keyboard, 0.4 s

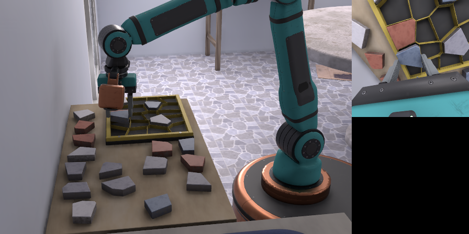R -177 564 1282, 0 100 0, 100 0 3, 57. Camera 1423, 0 41 91, 100 1 0

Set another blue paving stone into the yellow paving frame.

> f17 s1 x4
